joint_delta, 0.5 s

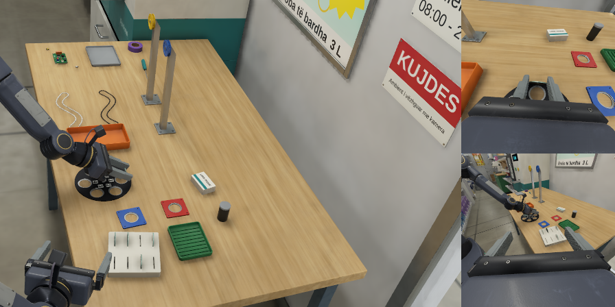R joints 40 -8 -3 127 61 76 50, 354 -237 245, 57 78 -27, 81 -58 2, 110. L joints 25 48 28 107 18 -31 122, 632 180 33, 84 -14 -52, -17 -99 -1, 37. Torso joints 495. Camera 126 -936 1109, 48 62 -61, 85 -49 18

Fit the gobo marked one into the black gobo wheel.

L520508511522476481512499
